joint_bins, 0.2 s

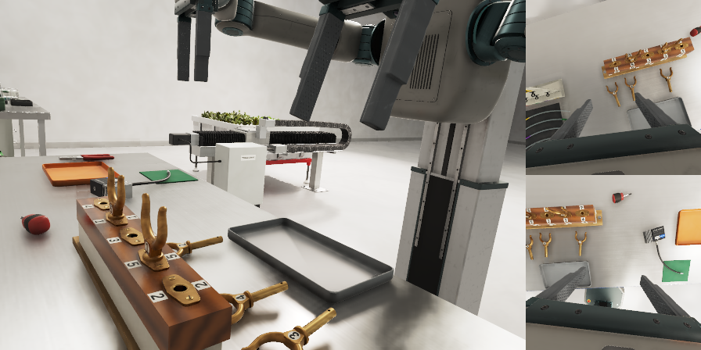R joints 95 13 -78 74 -89 103 -118, 682 -27 298, 0 0 -100, 0 -100 0, 128. L joints 114 61 -111 106 85 -76 50, 644 410 262, 31 5 -95, 9 -100 -3, 100. Torso joints 776. Camera 873 724 274, -43 -88 -22, -90 42 8

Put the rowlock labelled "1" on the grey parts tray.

128 128 128 128 128 128 128 255 114 118 125 130 90 150 160 185 127
